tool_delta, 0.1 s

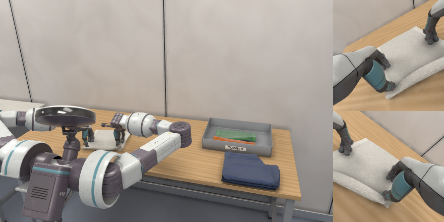R -341 973 1726, -9 100 0, 7 1 100, 43, tips 21 26 153, 30 90 154, 6 91 154. L -551 975 1745, 9 100 0, -14 1 -99, 57, tips 21 -18 153, 30 -96 154, 6 -96 155. Base. Camera 1799, -1 40 92, 100 2 0

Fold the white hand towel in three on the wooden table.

R499498501500500499507t500495500i500504500m500506500 L500503500499501501505t500503500i500496500m499495500 B500500500
